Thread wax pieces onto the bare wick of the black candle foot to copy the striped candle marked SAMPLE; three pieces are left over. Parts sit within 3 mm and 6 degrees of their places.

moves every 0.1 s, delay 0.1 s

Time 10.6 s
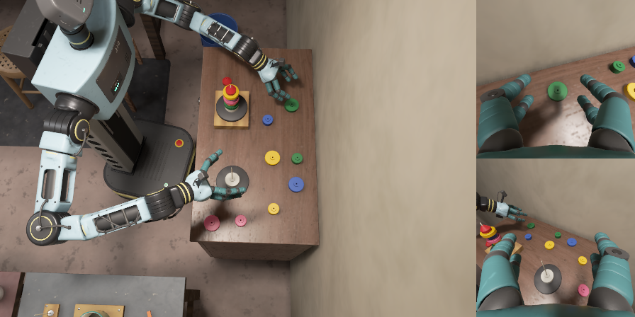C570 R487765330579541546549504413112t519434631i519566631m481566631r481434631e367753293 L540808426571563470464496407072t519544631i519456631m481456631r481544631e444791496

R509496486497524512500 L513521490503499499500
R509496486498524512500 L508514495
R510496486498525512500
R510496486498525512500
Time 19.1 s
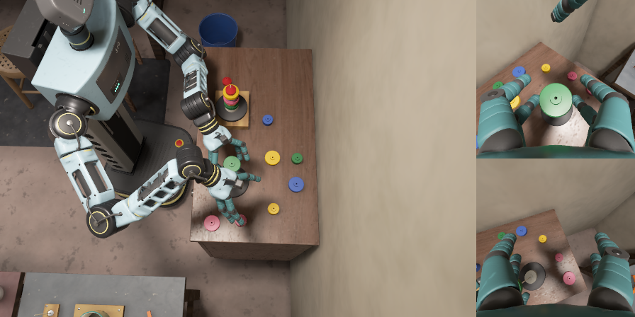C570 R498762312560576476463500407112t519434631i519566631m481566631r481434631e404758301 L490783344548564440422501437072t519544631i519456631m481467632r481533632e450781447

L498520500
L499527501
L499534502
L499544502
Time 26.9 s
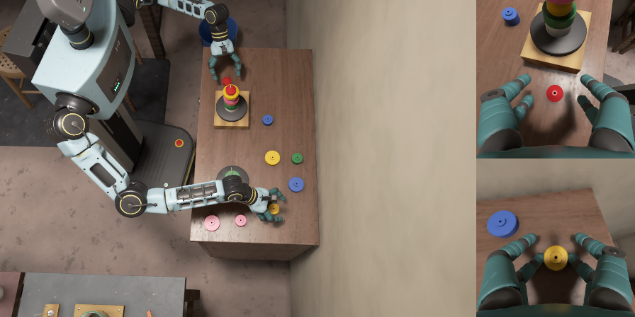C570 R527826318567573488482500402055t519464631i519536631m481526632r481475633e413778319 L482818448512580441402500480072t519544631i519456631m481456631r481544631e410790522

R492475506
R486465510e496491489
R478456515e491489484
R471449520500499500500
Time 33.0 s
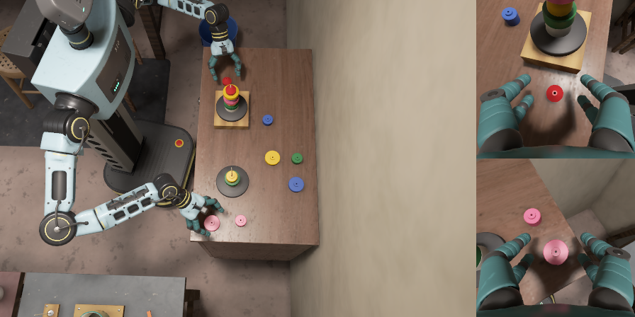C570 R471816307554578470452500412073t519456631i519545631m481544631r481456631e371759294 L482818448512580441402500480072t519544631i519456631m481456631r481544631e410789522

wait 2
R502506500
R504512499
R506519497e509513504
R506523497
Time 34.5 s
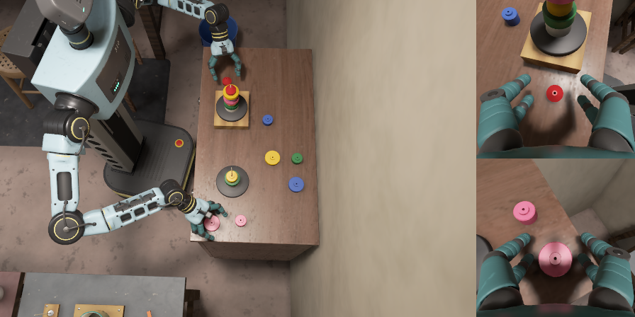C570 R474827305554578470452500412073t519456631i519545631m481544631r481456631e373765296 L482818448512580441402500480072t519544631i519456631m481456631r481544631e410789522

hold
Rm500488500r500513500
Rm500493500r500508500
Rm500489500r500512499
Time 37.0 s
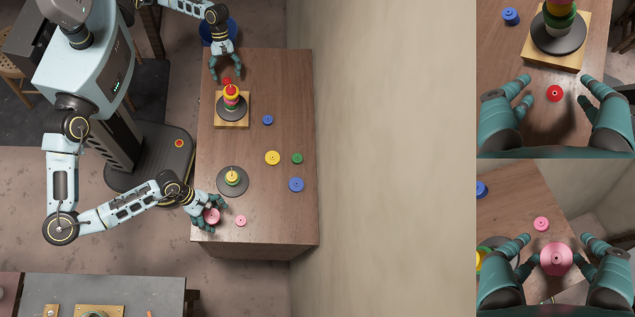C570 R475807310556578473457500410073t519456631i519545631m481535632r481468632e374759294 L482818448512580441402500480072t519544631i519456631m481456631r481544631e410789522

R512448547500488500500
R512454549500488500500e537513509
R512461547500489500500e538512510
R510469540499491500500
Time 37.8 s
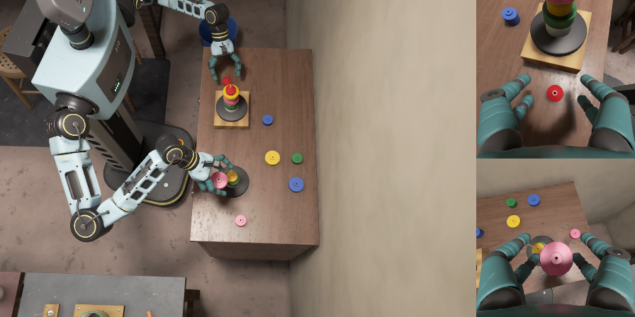C570 R482783333560578485476499403073t519456631i519545631m481535632r481468632e391764298 L482818448512580441402500480072t519544631i519456631m481456631r481544631e410790522

R500498505
hold
hold
hold
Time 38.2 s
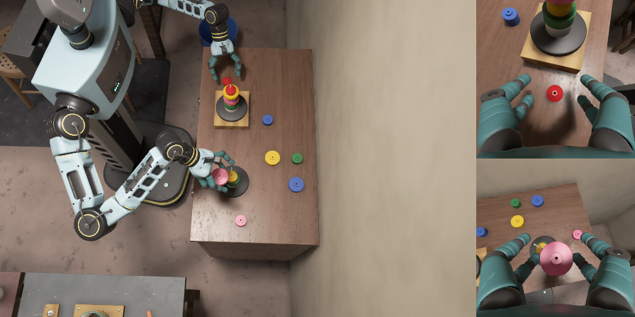C570 R482782335560578486478499403073t519456631i519545631m481535632r481468632e393764299 L482818448512580441402500480072t519544631i519456631m481456631r481544631e410790522

hold
hold
hold
R499500503
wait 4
R503500507
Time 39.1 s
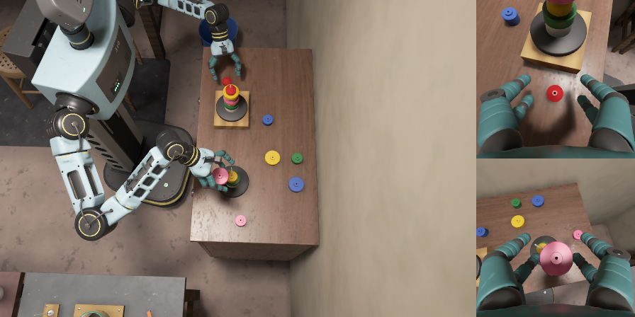C570 R483782335560578486478499403073t519456631i519545631m481535632r481468632e393765299 L482818448512580441402500480072t519544631i519456631m481456631r481544631e410790522

R509499513
R517499521
R522500527
R521504526
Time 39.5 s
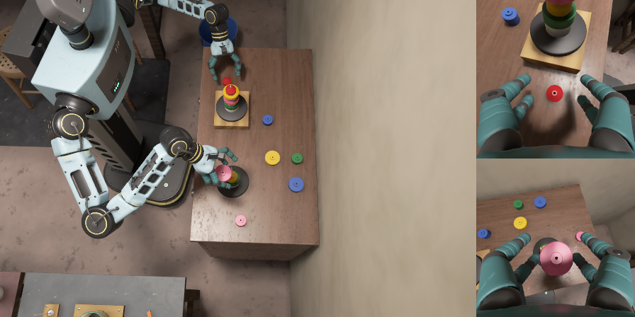C570 R486781339560579486478499403073t519456631i519545631m481535632r481468632e397766301 L482818448512580441402500480072t519544631i519456631m481456631r481544631e410790522

R516509521
R509514513
R503518507
R500523504
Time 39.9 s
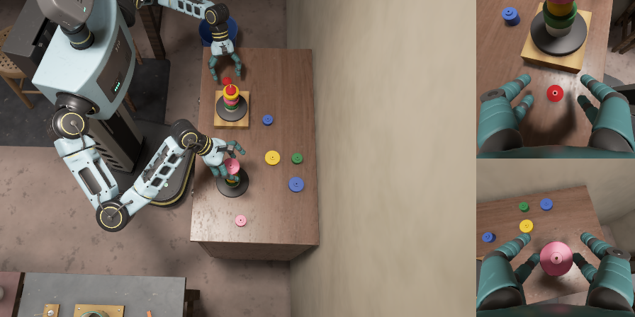C570 R491784344560579486478499403073t519456631i519545631m481535632r481468632e405769306 L482818448512580441402500480072t519544631i519456631m481456631r481544631e410790522

R499529502
R499539502e486509498
R499547501
R499546501
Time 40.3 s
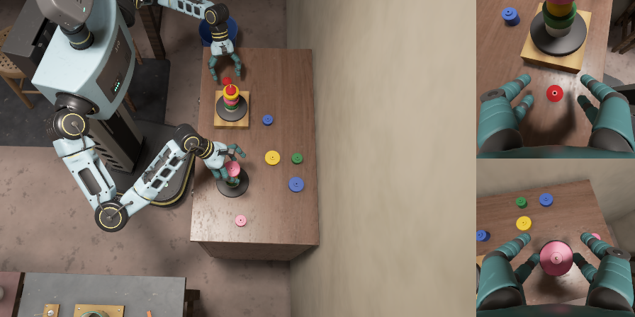C570 R492793344560578486478499403073t519456631i519545631m481535632r481468632e403772307 L482818448512580441402500480072t519544631i519456631m481456631r481544631e410790522

R498540501
R498531502
R498523502
R499514502
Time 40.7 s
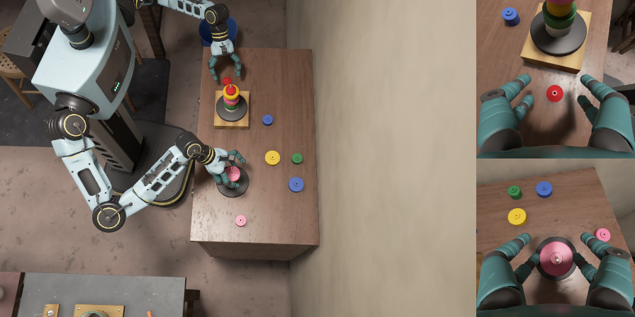C570 R492806344560578486478499403073t519456631i519545631m481535632r481468632e399775307 L482818448512580441402500480072t519544631i519456631m481456631r481544631e410789522

R499507502
hold
hold
hold
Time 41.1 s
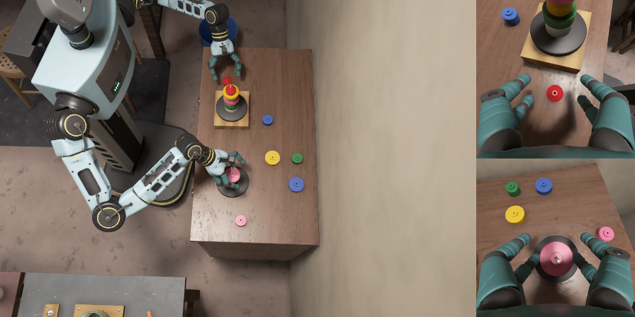C570 R492808344560578486478499403073t519456631i519545631m481535632r481468632e398776307 L482818448512580441402500480072t519544631i519456631m481456631r481544631e410789522

R497494502m500492499r500508499
R494485503m500497500r500503500
R491473504t500499500i500501500m500501500r500499500
R488463505t500497500i500503500m500503500r500497500e504487494
R488455507t500499500i500501500e508485494
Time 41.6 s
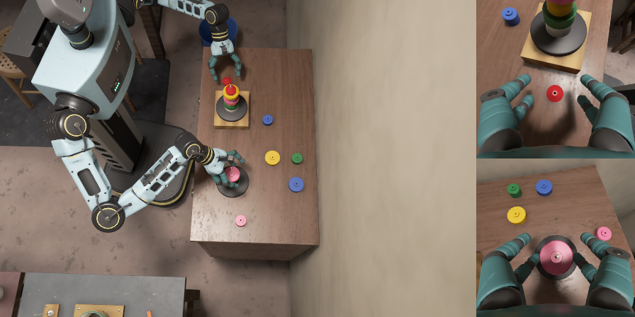C570 R491805345560578486478499403073t519456631i519545631m481535632r481467632e398775307 L482818448512580441402500480072t519544631i519456631m481456631r481544631e410789522

R491452508t500501500i500498500m500505500r500494500
R496450510t500502500m500508499r500490499
R503450512500499500500i500498500
R516451516500495500500m500504499
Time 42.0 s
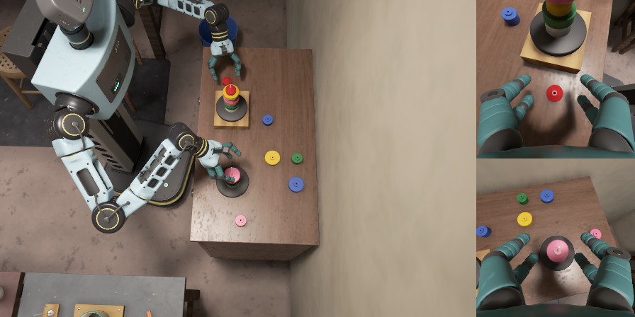C570 R488791346561578486478500403073t519455631i519545631m481540632r481461632e402771306 L482818448512580441402500480072t519544631i519456631m481456631r481544631e410790522

R530454521500490499500
R544466528500487498500r500499500
R553480535500486498500e539488527
R553500544500485498500
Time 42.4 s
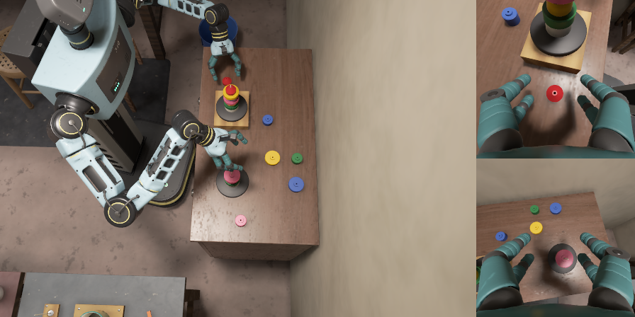C570 R495777352562578491485500401072t519456631i519544631m481544631r481456631e413767310 L482818448513580441402500480072t519544631i519456631m481456631r481544631e410790522

R547517552500484498500
R537532556500483497500
R528542558500482497500
R520549558500483496500
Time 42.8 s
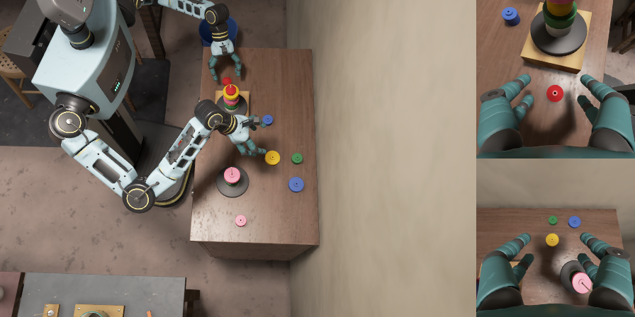C570 R511779365563578501501500400072t519456631i519544631m481544631r481456631e423767321 L482818448512580441402500480072t519544631i519456631m481456631r481544631e410790522

R515553558500484497500e505519526
R511556558501485497500e504519526
R508557557501485497500
R506556555501486498500
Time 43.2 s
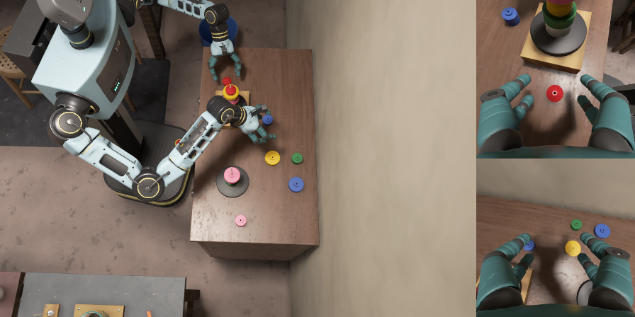C570 R518796385564576513520499402072t519456631i519544631m481544631r481456631e427773332 L482818448512580441402500480072t519544631i519456631m481456631r481544631e410789522

R505553551500487498500
R504544544500489498500
R502535534500492498500
R501525524500494498500
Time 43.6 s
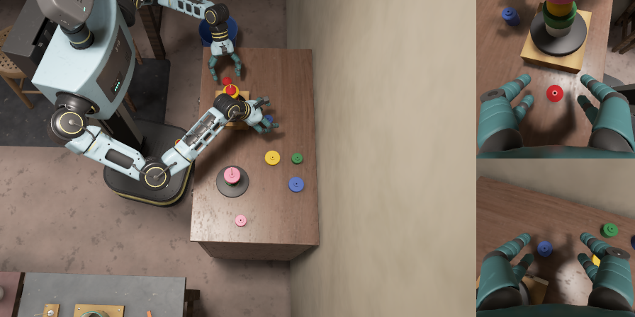C570 R521809399563575520532499405072t519456631i519544631m481544631r481456631e428777339 L482818448512580441402500480072t519544631i519456631m481456631r481544631e410790522

R499517515500496499500
R499510509
hold
hold
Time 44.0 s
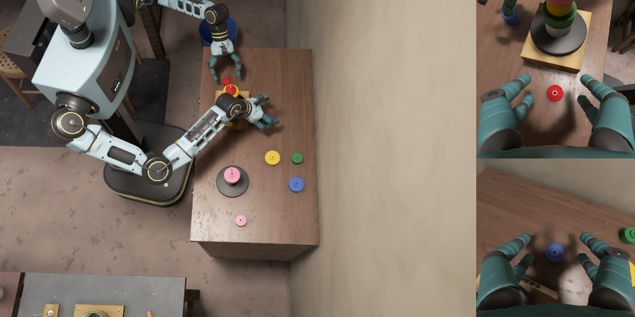C570 R521815404562574524537499407072t519456631i519544631m481544631r481456631e428779343 L482818448512580441402500480072t519544631i519456631m481456631r481544631e410790522

hold
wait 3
R498501500
hold
hold
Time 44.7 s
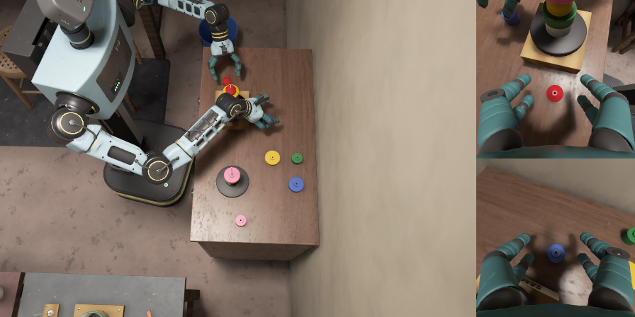C570 R521816405562574524537499407072t519456631i519544631m481544631r481456631e428779344 L482818448512580441402500480072t519544631i519456631m481456631r481544631e410790522

hold
hold
R502506502t500505500i500496500m500495500r500505500
R505511503
R507519504t500505500i500496500m500495500r500505500
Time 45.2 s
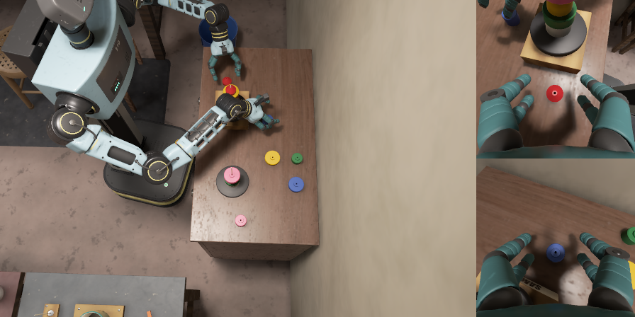C570 R522817405562574524537499407068t519458631i519542631m481542631r481458631e428779343 L482818448512580441402500480072t519544631i519456631m481456631r481544631e410790522

R506523504t500505500i500496500m500495500r500505500
R504524503i500496500r500504500e501501508
R502521502t500504500i500494500m500494500r500506500
R500515501t500510499i500484498m500484498r500516498
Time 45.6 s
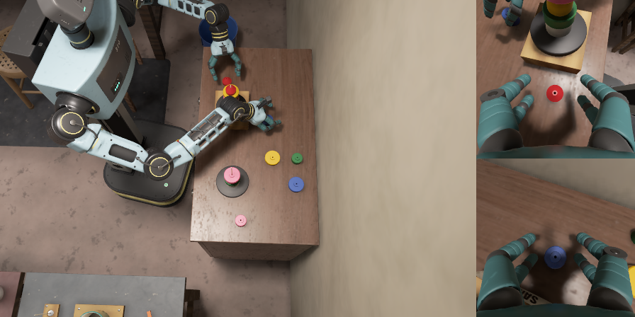C570 R524823406562574524537499407058t519464631i519538631m481537631r481463631e428780347 L482818448512580441402500480072t519544631i519456631m481456631r481544631e410790522

Rt500499500i500499500m500499500r500501500
Rt500497500i500503500m500504500r500496500
hold
Rr500496500
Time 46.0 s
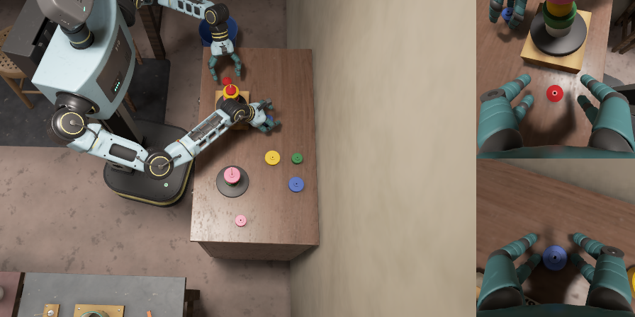C570 R524826405562574524537499407053t519465631i519534631m481533631r481466631e428780347 L482818448512580441402500480072t519544631i519456631m481456631r481544631e410789522

hold
Rm500492500r500509500
Rm500490500
Rm500490500r500510500
Rm500491500r500509500
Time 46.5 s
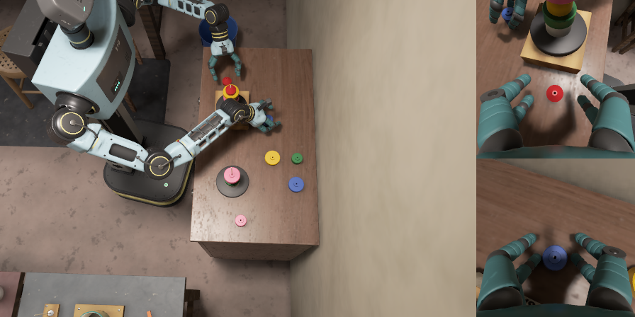C570 R524826405562574524537499407055t519464631i519536631m481530631r481470631e428780347 L482818448512580441402500480072t519544631i519456631m481456631r481544631e410789522

Rm500492500r500508500
Rm500491500r500509500
Rm500490499r500510499
hold
hold
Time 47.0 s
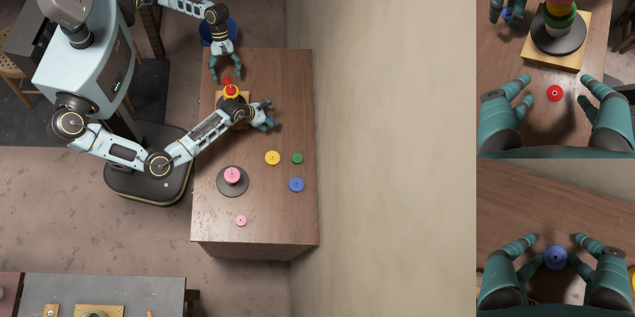C570 R524826405562574524537499407055t519464631i519536631m481525632r481474632e428780347 L482818448512580441402500480072t519544631i519456631m481456631r481544631e410789522

hold
R498494501
R497487500
R494475495
R489465488
R482456478500504500500
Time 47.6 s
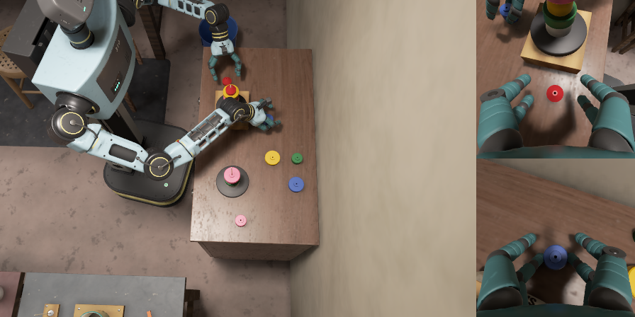C570 R524823405563574524537499407055t519464631i519536631m481525633r481474633e428780346 L482818448512580441402500480072t519544631i519456631m481456631r481544631e410789522

R476451471500507500500e492491463
R472450464500511500500e490491461
R469451460500513500500e488490460
R467453457500514500500
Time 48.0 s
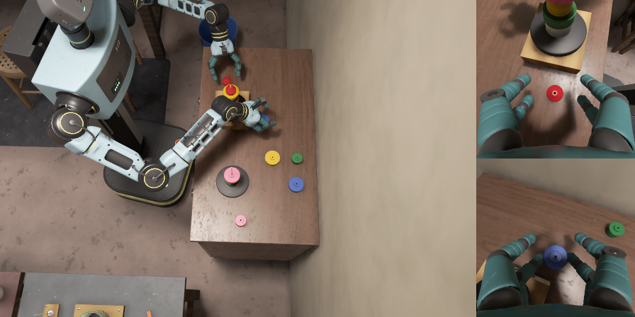C570 R518809397564574521532499405055t519464631i519536631m481525633r481474633e426778336 L482818448512580441402500480072t519544631i519456631m481456631r481544631e410789522

R465455455499514501500
R464457453499515501500
R463460451499515501500
R462465449500514500500e474489462
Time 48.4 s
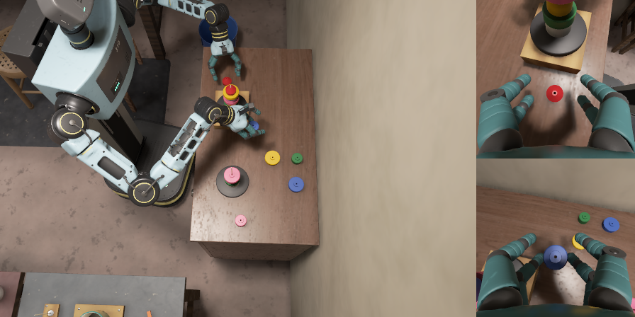C570 R508794383567574511517500402055t519464631i519536631m481525633r481474633e421776325 L482818448512580441402500480072t519544631i519456631m481456631r481544631e410790522

R461469448500512500500e470487461
R462475449499511501500e466487461
R464481452499510501500e465488465
R470487461499508501500e468489471
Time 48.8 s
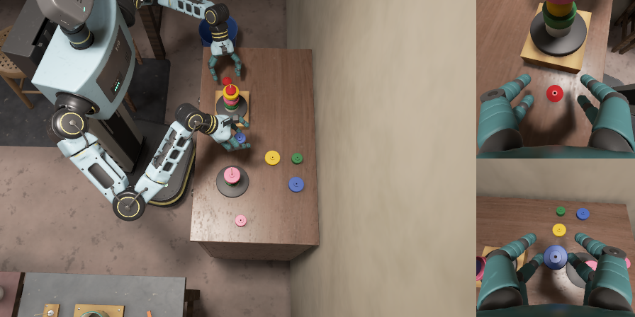C570 R496784367568573503504500400055t519464631i519536631m481525633r481474633e412772313 L482818448512580441402500480072t519544631i519456631m481456631r481544631e410790522

R476492469499507501500
R484496480
R489498487
hold
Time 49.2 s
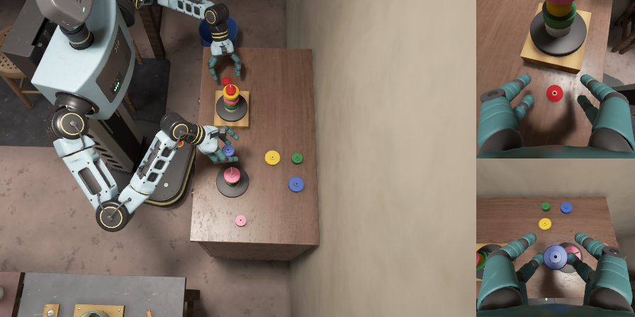C570 R488781355567574497496500400055t519464631i519536631m481525633r481474633e404769306 L482818448512580441402500480072t519544631i519456631m481456631r481544631e410789522

R496500498500501500500
R498500500
hold
hold
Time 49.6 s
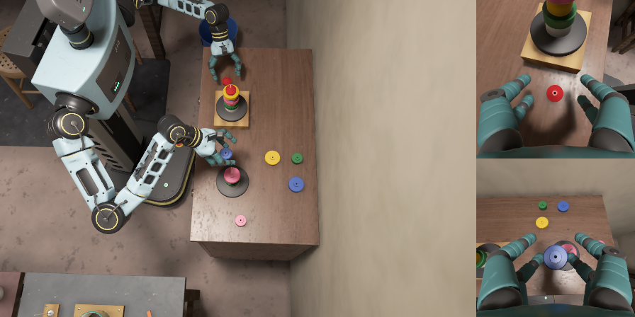C570 R486780354567574496495500400055t519464631i519536631m481525633r481474633e402769305 L482818448512580441402500480072t519544631i519456631m481456631r481544631e410789522

hold
hold
R500500503
hold
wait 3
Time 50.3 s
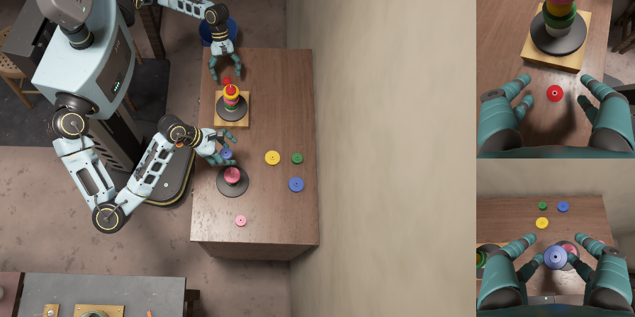C570 R487780354567574496495500400055t519464631i519536631m481525633r481474633e402769305 L482818448512580441402500480072t519544631i519456631m481456631r481544631e410789522

R501500497
R504500490
R508501482
R511502477
R510506480
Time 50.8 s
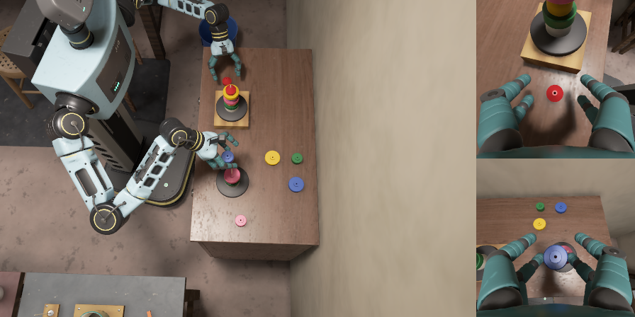C570 R488781350567574496495500400055t519464631i519536631m481525633r481474633e401768304 L482818448512580441402500480072t519544631i519456631m481456631r481544631e410789522

R508510485
R504514492
R501517497
R499521500
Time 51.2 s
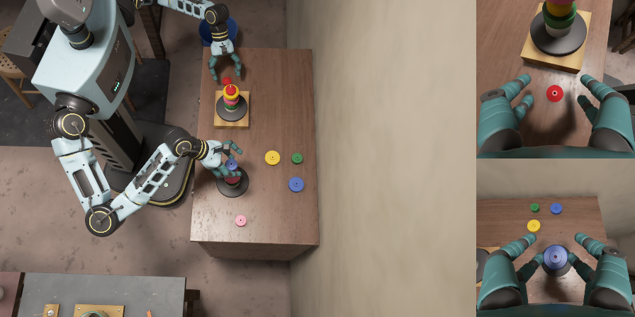C570 R491784345567574496495500400055t519464631i519536631m481525633r481474633e398768303 L482818448512580441402500480072t519544631i519456631m481456631r481544631e410789522

R499526501
R499533502
R499538502
R499537502e491508501
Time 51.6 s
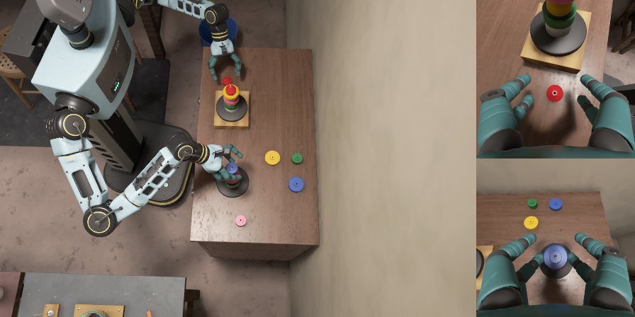C570 R491792345567574496495500400055t519464631i519536631m481525633r481474633e396770303 L482818448512580441402500480072t519544631i519456631m481456631r481544631e410789522

R499532502
R499524502
R499519502
R499512501
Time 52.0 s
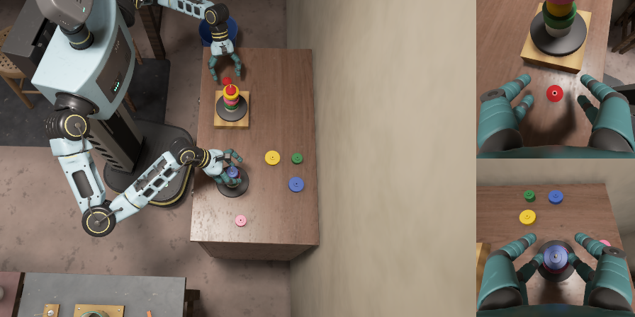C570 R491801345567574496495500400055t519464631i519536631m481526633r481475633e393773303 L482818448512580441402500480072t519544631i519456631m481456631r481544631e410790522

hold
hold
hold
R496494502m500493499r500507499
R493487502m500498500r500502500
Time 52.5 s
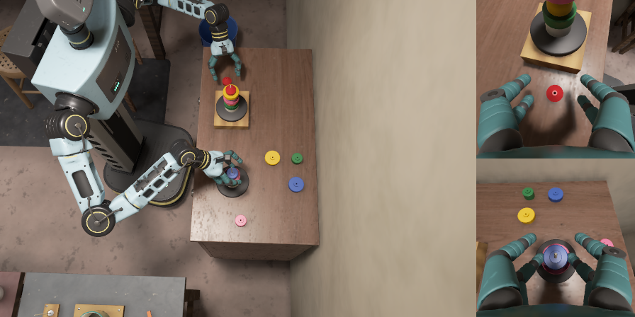C570 R491803344567574496495500400055t519464631i519536631m481525633r481475633e392774303 L482818448512580441402500480072t519544631i519456631m481456631r481544631e410790522

R490474502t500499500i500501500m500501500r500499500
R489465502t500496500i500504500m500503500r500497500
R492457503t500494500i500506500m500505499r500495499
R500456503t500489500i500511500m500520498r500480498
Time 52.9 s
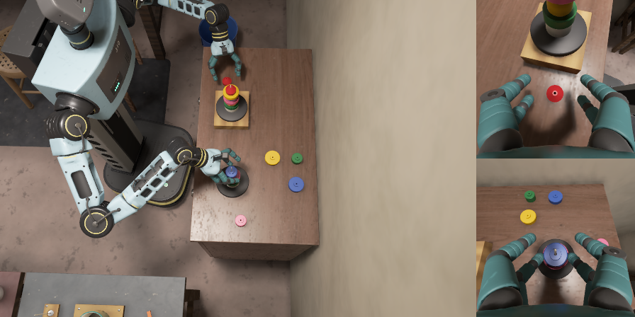C570 R489797344567574496495500400058t519463631i519537631m481527633r481473633e392772302 L482818448512580441402500480072t519544631i519456631m481456631r481544631e410790522

R518466501499499500500t500495500i500506500m500517498r500483498e523491505
R537479500499498500500i500502500m500512499r500488499
R553499501500497501500r500496499
R561514504500497500500m500501500
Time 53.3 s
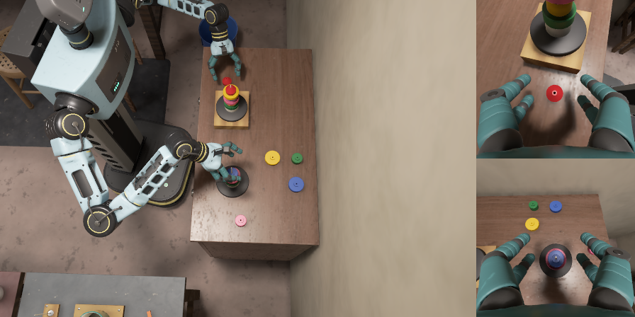C570 R493786344567574496496499400073t519455631i519545631m481543631r481457631e398769303 L482818448513580441402500480072t519544631i519456631m481456631r481544631e410789522

R561529512500496500500
R557539521
R547546531499496499500
R538550539e528515537
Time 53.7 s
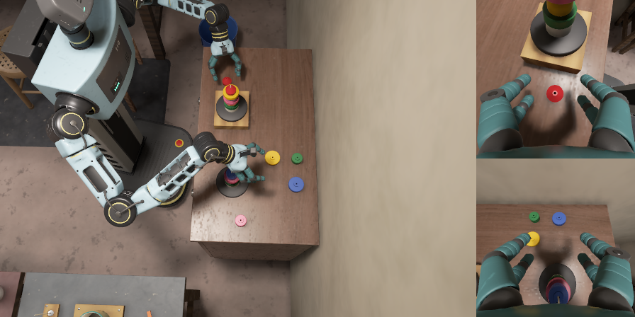C570 R512792346566575499499500400072t519455631i519544631m481544631r481456631e410772312 L482818448512580441402500480072t519544631i519456631m481456631r481544631e410789522

R528551544499497499500e523515536
R519548545500497499500e518514534
R512541540e513513529
R506532533500498499500
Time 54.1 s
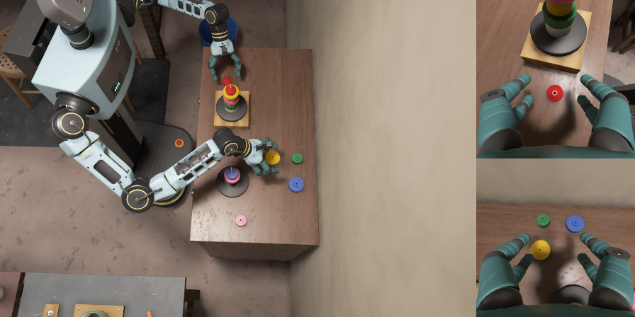C570 R523807358566575501502499400072t519455631i519544631m481544631r481456631e419776323 L482818448512580441402500480072t519544631i519456631m481456631r481544631e410790522

R502523523
R500515515
R499509509
hold
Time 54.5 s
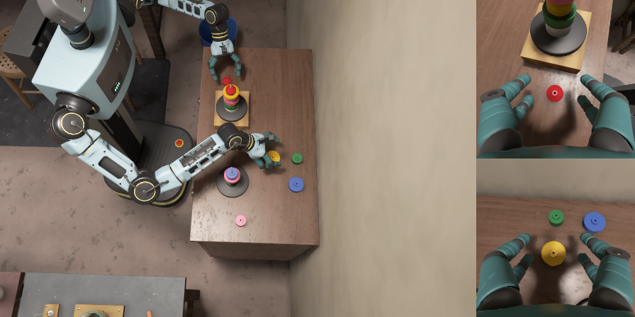C570 R525815366567575502504499400072t519455631i519544631m481544631r481456631e421779329 L482818448512580441402500480072t519544631i519456631m481456631r481544631e410790522

hold
hold
hold
R502505502
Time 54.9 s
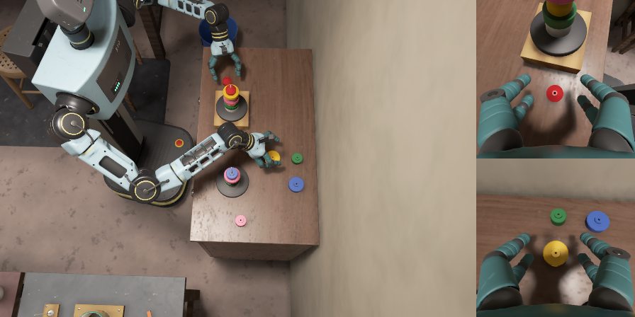C570 R525816367567574502504499400072t519455631i519544631m481544631r481456631e421780329 L482818448512580441402500480072t519544631i519456631m481456631r481544631e410790522

R505511502
R507519502
R507524502
R505524502
